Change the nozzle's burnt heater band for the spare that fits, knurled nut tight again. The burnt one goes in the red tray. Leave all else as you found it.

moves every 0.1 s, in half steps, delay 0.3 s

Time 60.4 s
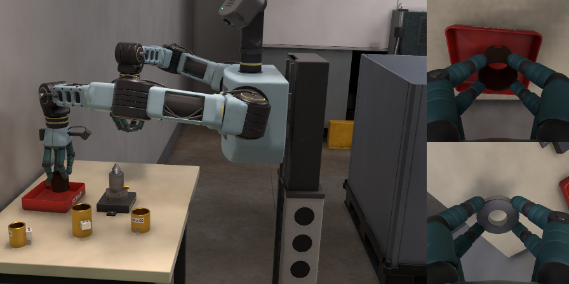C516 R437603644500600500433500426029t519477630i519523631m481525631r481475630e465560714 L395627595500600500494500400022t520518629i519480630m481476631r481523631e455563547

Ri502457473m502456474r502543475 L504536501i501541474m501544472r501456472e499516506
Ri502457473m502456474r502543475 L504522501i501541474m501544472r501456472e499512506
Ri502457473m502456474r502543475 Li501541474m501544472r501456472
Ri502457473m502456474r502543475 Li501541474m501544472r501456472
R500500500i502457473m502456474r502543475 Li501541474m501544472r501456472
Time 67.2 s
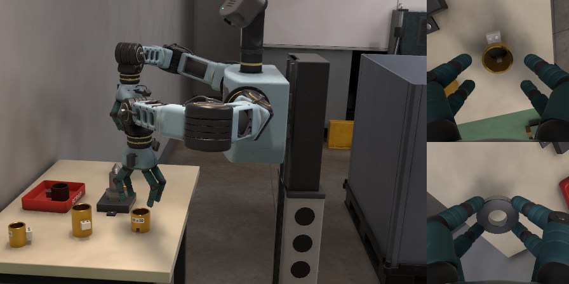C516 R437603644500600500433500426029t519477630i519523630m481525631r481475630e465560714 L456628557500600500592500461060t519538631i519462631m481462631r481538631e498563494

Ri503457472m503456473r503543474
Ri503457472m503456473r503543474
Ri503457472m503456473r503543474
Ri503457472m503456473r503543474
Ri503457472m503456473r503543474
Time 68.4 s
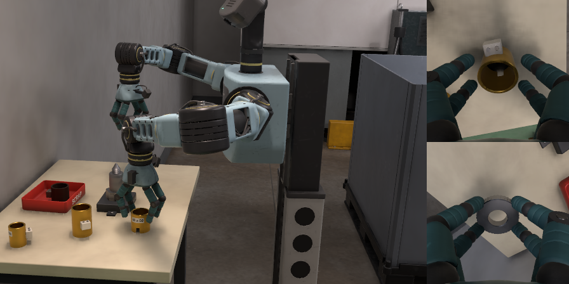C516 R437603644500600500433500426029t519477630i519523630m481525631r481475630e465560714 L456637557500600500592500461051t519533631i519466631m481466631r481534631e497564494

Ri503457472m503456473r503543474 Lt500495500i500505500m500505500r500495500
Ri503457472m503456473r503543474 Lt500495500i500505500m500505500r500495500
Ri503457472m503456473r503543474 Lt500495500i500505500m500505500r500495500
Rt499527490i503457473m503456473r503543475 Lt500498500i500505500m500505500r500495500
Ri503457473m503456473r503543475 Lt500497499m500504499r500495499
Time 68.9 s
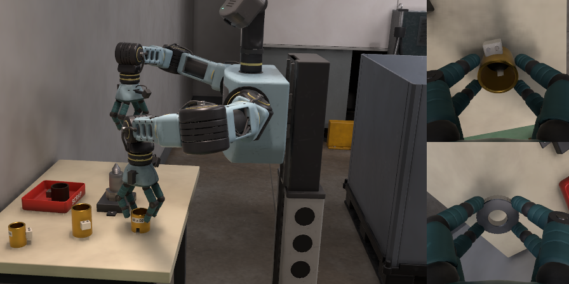C516 R437603644500600500433500426029t519477630i519523630m481525631r481475630e465560714 L456637557500600500592500461035t519525631i519474631m481473631r481527631e497564494

Ri503457472m503456473r503543474 Lt500485495i500522492m500523492r500477492
Rt499527489i503457472m503456473r503543474 Lt500473488i500538480m500539480r500461480
Ri503457472m503456473r503543474 L502498500t500469484i500544472m500545472r500455472
Ri503457472m503456473r503543474 L502490500500494500500
Ri503457472m503456473r503543474 L502478500500488500500t499472486m500544472
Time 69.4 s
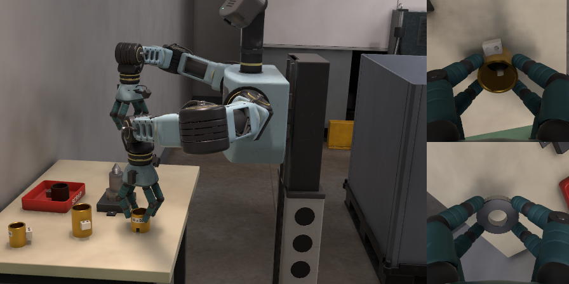C516 R437603644500600500433500426029t519477631i519523630m481525630r481475630e465560714 L456637557500600500592500461027t519521630i519478631m481477631r481523631e497564494

Ri503457472m503456473r503543474 L502462500500476500500t498473487
Ri503457472m503456473r503543474 L502450502500466500500
Ri503457472m503456473r503543474 L499440504500456500500
Ri503457472m503456473r503543474 L498436508500452500500
Ri503457472m503456473r503543474 L495434511498450500500
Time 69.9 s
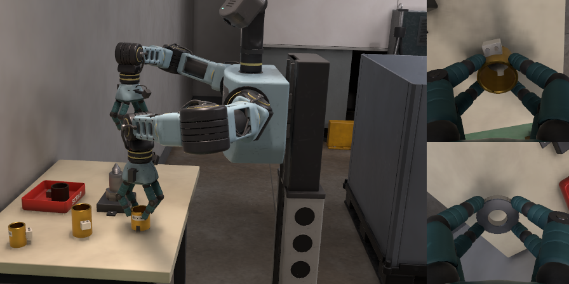C516 R437603644500600500433500426029t519477631i519523630m481525630r481475630e465560714 L456634557500600500595500467025t520519629i519478630m481477631r481522631e498564494

Ri503457472m503456473r503543474 L494436515498450500500
Ri503457472m503456473r503543474 L491438521500450500500
Ri503457472m503456473r503543474 L488442526500450500500e478462517
Ri503457472m503456473r503543474 L485444531500450500500
Ri503457472m503456473r503543474 L484446535500450500500
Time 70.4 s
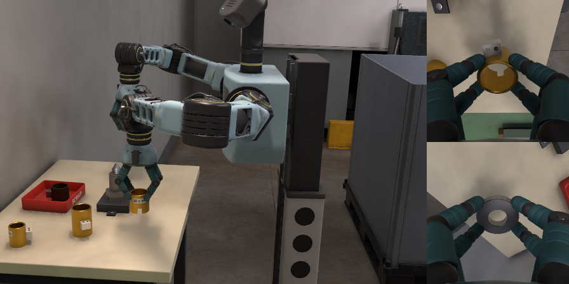C516 R437603644500600500433500426029t519477631i519523630m481525630r481475630e465560714 L455622559500600500600500498025t520519629i519478630m481477631r481522631e497560495

Ri503457472m503456473r503543474 L481448539500448500500
Ri503457472m503456473r503543474 L478450542500448500500
Ri503457472m503456473r503543474 L478452544500448500500
Ri503457472m503456473r503543474 L477452546500450500500
Ri503457472m503456473r503543474 L477454548502450500500
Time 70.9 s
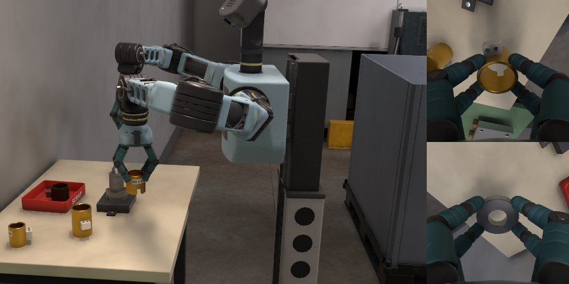C516 R437603644500600500433500426029t519477631i519523630m481525630r481475630e465560714 L452612565500600500595500532025t520519629i519478630m481477631r481522631e491552500

Ri503457472m503456473r503543474 L475456548502450502500e467460546
Ri503457472m503456473r503543474 L474462550502450502500e469460546
Ri503457472m503456473r503543474 L474468551500450502500e468462550
Ri503457472m503456473r503543474 L473476553500450500500e466466552
Ri503457472m503456473r503543474 L471482555500450500500
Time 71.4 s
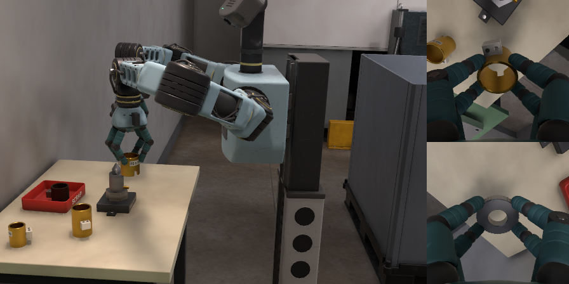C516 R437603644500600500433500426029t519477631i519523630m481525630r481475630e465560714 L447603573500600500579500561025t520519629i519478630m481477631r481522631e484545508

Ri503457472m503456473r503543474 L471488557502450500500t498474488i501542473m501544472r501457472
Ri503457472m503456473r503543474 L468496558502450502500
Ri503457472m503456473r503543474 L468502558502450502500
Ri503457472m503456473r503543474 L471512557500452502500
Ri503457472m503456473r503543474 L477526546500460502500i501542473m501544472r501457473
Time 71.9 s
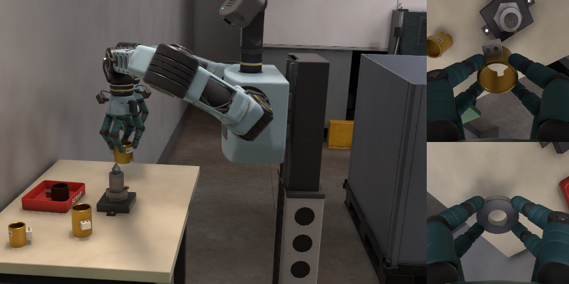C516 R437603644500600500433500426029t519477631i519523630m481525630r481475630e465560714 L441599584501600500554500584025t520519629i519478630m481477631r481522631e477539518

Ri503457472m503456473r503543474 L484540533500472500500i501542473m501544472r501457473
Ri503457472m503456473r503543474 L492548519502484500500i501542473m501544471r501457472e483508521
Ri503457472m503456473r504543474 L496548507i501542473m501544471r501457472
Ri503457472m503456473r504543474 L500536502i501542473m501544471r501457472
Ri503457472m503456473r504543474 Li501542473m501544472r501457472
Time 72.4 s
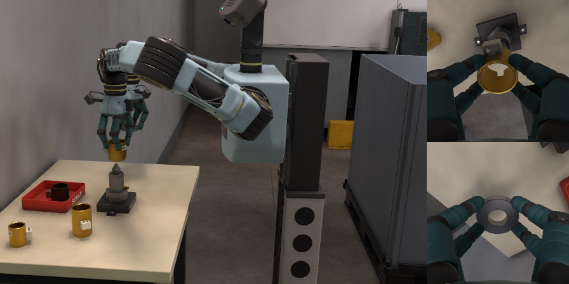C516 R437603644500600500433500426029t519477631i519523630m481525630r481475630e465560714 L435603593501600499529501596025t520519629i519479630m481477631r481522631e471538527

Ri503457472m503456473r504543474 L502506500500500502500i501542473m501544472r501457472
Ri503457472m503456473r504543474 Li501542473m501544472r501457472
Ri503457472m504456473r504543474 L504498499i502542473m502544472r502457472
Ri503457472m504456473r504543474 Li502542473m502544472r502457472
Ri503457472m504456473r504543474 Li502542473m502544472r502457472
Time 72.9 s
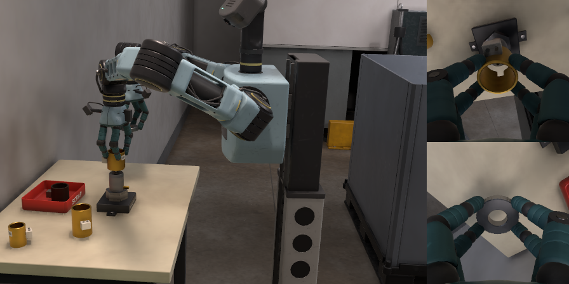C516 R437603644500600500433500426029t519477631i519523630m481525630r481475630e465560714 L435609594500600500527500596025t520519629i519479630m481477631r481522631e471539528

Ri503457472m504456473r504543474 L502502498500498500500i502542473m502544472r502457472
Ri504457472m504456473r504543474 L504506499i502542472m502544471r502457472
Ri504457472m504456473r504543474 L504510499500496500500i502542472m502544471r502457472
Ri504457472m504456473r504543474 L504512499i502542473m502544471r502457472
Ri504457472m504456473r504543474 L502514498i502542473m502544471r502457472
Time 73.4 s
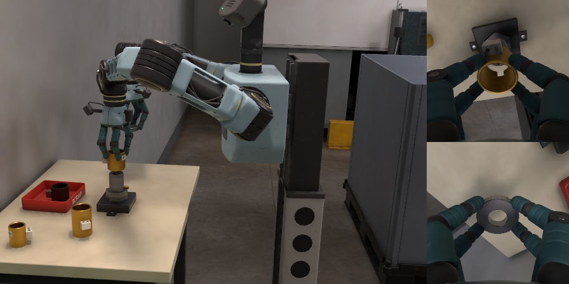C516 R437603644500600500433500426029t519477631i519523630m481525630r481475630e465560714 L435609594500600500527500596025t520519629i519479630m481477631r481522631e471539527

Ri504457472m504456473r504543474 L502514498i502542473m502544472r502457472
Ri504457472m504456473r504543474 L502514498i502542473m502544472r502457472
Ri504457472m504456473r504543474 L502514500i502542473m502544471r502457472
Ri504457472m504456473r504543474 L502514500i502542473m502544471r502457472
Ri504457472m504456473r504543474 L502514500i502542473m502544471r502457472
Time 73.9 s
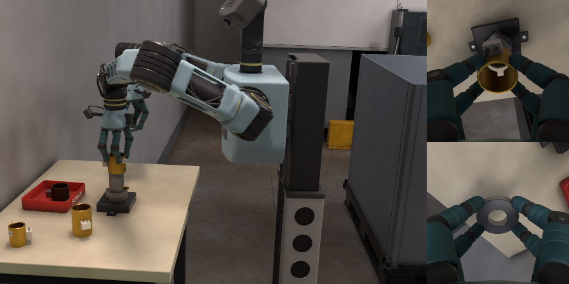C516 R437603644500600500433500426029t519477631i519523630m481525630r481475630e465560714 L435612593500600500526500597025t520519629i519479630m481477630r481522631e470540527

Ri504457472m504456473r504543474 L504514499i502542473m502544471r502457472
Ri504457472m504456473r504543474 L504514499t498474489i502542473m502544471r502457472
Ri504457472m504456473r504543474 L504514499i502542473m502544471r502457472
Ri504457472m504456473r504543474 L504516499i502542473m502544471r502457472
Ri504457472m504456473r504543474 L504516499i502542473m502544471r502457472
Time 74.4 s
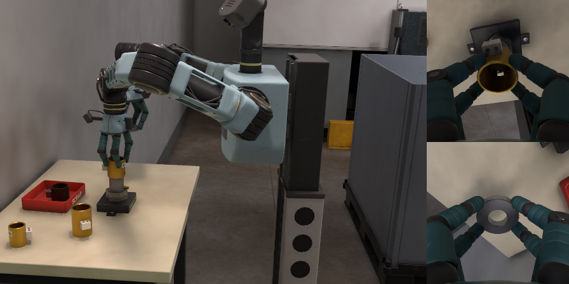C516 R437603644500600500433500426029t519477631i519523630m481525630r481475630e465560714 L435615594500600500526500597025t520519629i519479630m481477630r481522631e469541528

Ri504457472m504456473r504543474 L504516499i502542473m502544471r502457472
Ri504457472m504456473r504543474 L504516499i502542473m502544471r502457472
Ri504457472m504456473r504543474 L504514499i502542473m502544471r502457472
Ri504457472m504456473r504543474 L504514499i502542473m502544471r502457472
Ri504457472m504456473r504543474 L504514499i502542473m502544471r502457472
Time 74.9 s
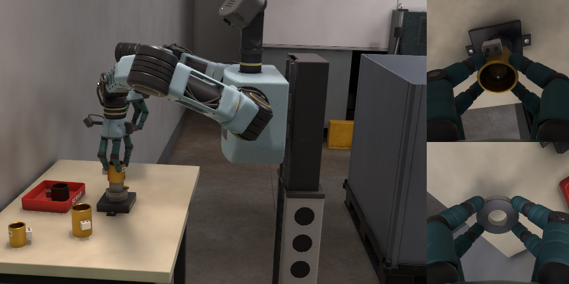C516 R437603644500600500433500426029t519477631i519523630m481525630r481475630e465560714 L435618594500600500526500597025t520520630i519479630m481477630r481522631e469543528

Ri504457472m504456473r504543474 L504514499i502542473m502544471r502457472
Ri504457472m504456473r504543474 L504516499i503542473m502544471r503457472
Ri504457472m504456473r504543474 L504516499i503542473m503544471r503457472
Ri504457472m504456473r504543474 L505516497i503542473m503544471r503457472
Ri504457472m504456473r504543474 L505514497i503542473m503544471r503457472
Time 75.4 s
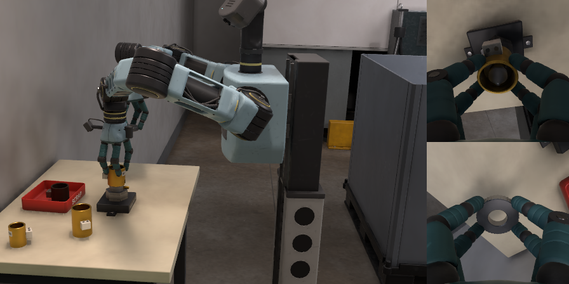C516 R437603644500600500433500426029t519477631i519523630m481525630r481475630e465560714 L435621594500600500526500597025t520520630i519479630m481477630r481522631e468544528

Ri504457472m504456473r504543474 L507514497i503542473m503544471r503457472
Ri504457472m504456473r504543474 L506514499i503542473m503544471r503456472
Ri504457472m504456473r504543474 L506512499t497474488i503542473m503544471r503456472
Ri504457472m504456473r504543474 Li503542473m503544471r503457472
Ri504457472m504456473r504543474 L504498499i503542473m503544472r503457472
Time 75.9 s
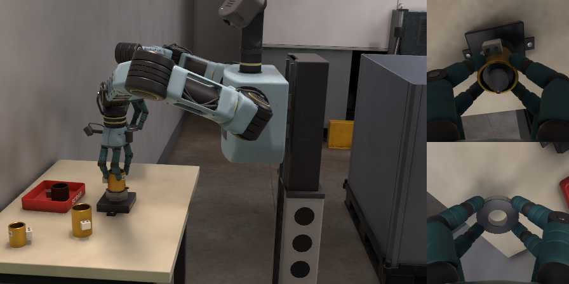C516 R437603644500600500433500426029t519477631i519523630m481525630r481475630e465560714 L435624594500600500526500597025t520520630i519479630m481477630r481522631e467545528

Ri504457472m504456473r504543474 Lt498474488i503542473m503544472r503457472
Ri504457472m504456473r504543474 Li503542473m503544472r503457472
Ri504457472m504456473r504543474 Li503542473m503544472r503457472
Ri504457472m504456473r504543474 Li503542473m503544471r503456471
Ri504457472m504456473r504543474 Li503542473m503544471r503456471
Ri504457472m504456473r504543474 Lt499479491i502536480m502537479r502463479
Ri504457472m504456473r504543474 Lt499492498i501515495m501516495r501484495
Ri504457472m504456473r504543474 Lt500501500i500499500m500499500r500501500
Ri504457472m504456473r504543474 Lt500503500i500497500m500497500r500503500
Ri504457472m504456473r504543474 Lt500504500i500496500m500496500r500504500
Ri504457472m504456473r504543474 Lt499517500i500484500m500485500r500515500
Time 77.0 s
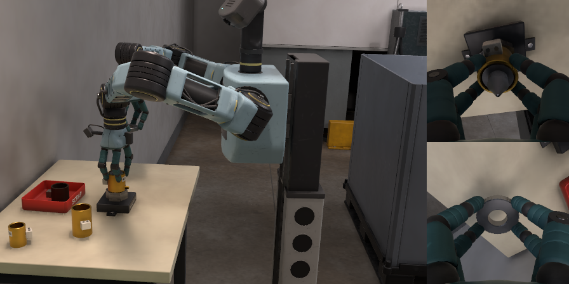C516 R437603644500600500433500426029t519477631i519523630m481525630r481475630e465560714 L435625594500600500526500597029t520522630i519477630m481475631r481524631e467545528

Ri504457472m504456473r504543474 Lt499532499i500469499m500470499r500529499
Ri504457472m504456473r504543474 Lt499539500i500460499m500464500r500535500
Ri504457472m504456473r504543474 L502500498t499527501i500470500m500471500r500529500
Ri504457472m504456473r504543474 Lt499514500
Ri504457472m504456473r504543474 Li500495500
